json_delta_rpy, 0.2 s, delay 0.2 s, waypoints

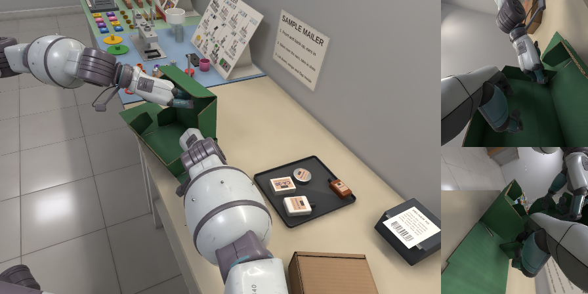R 749 -94 37, 63 9 -77, 10 98 19, 0, tips 20 49 131, 28 66 135, 9 56 78. L 748 20 159, 77 2 -64, -22 94 -24, 23, tips 24 -27 138, 25 -87 134, 8 -54 91. Base. Camera 285 -591 690, 53 51 -68, 73 -68 6

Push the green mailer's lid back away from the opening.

{"right": {"position": {"x": 1.4, "y": -2.1, "z": -17.0}, "rotation": {"roll": -0.4, "pitch": 0.4, "yaw": -0.1}, "thumb": {"thumb_x": 8.0, "thumb_y": 15.9, "thumb_z": -7.8}, "index": {"index_x": 4.1, "index_y": -17.2, "index_z": -11.5}, "middle": {"middle_x": 0.1, "middle_y": -1.5, "middle_z": 0.5}}, "left": {"position": {"x": 29.5, "y": -16.8, "z": 3.8}, "rotation": {"roll": 2.3, "pitch": 3.0, "yaw": -2.0}, "grip": 0.21, "thumb": {"thumb_x": 0.0, "thumb_y": -0.6, "thumb_z": -3.1}, "index": {"index_x": -0.1, "index_y": -0.4, "index_z": 0.4}, "middle": {"middle_x": 0.0, "middle_y": 0.0, "middle_z": 0.4}}, "base": {"forward": -0.6, "left": 0.2, "turn_left": 0.0}}
